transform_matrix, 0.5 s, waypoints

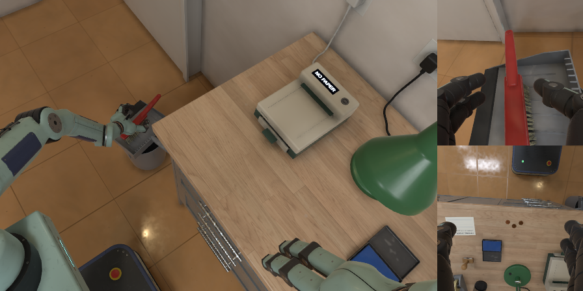R 497 -244 1284, 0 0 -100, 0 100 0, 152, tips 0 -92 177, 15 90 178, -15 90 178. L 600 653 369, 64 38 -66, 33 -92 -21, 71, tips 0 46 176, 15 -45 178, -15 -49 178. Camera 378 -131 1737, 29 30 -91, 80 -59 6
right matrix: -1.000 0.000 0.000 0.497 0.000 1.000 0.000 -0.244 0.000 0.000 -1.000 1.284; gripper: 0.152; thumb: 0.000 -0.092 0.177; index: 0.015 0.090 0.178; middle: -0.015 0.090 0.178
left matrix: 0.689 0.333 0.644 0.600 0.085 -0.919 0.384 0.653 0.720 -0.210 -0.661 0.369; gripper: 0.071; thumb: 0.000 0.046 0.176; index: 0.015 -0.045 0.178; middle: -0.015 -0.049 0.178

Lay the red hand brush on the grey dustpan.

right matrix: -1.000 0.000 0.000 0.497 0.000 1.000 0.000 -0.245 0.000 0.000 -1.000 1.284
left matrix: 0.690 0.330 0.644 0.577 0.085 -0.921 0.381 0.640 0.719 -0.208 -0.663 0.457; gripper: 0.091; thumb: 0.000 0.057 0.176; index: 0.015 -0.055 0.178; middle: -0.015 -0.056 0.178
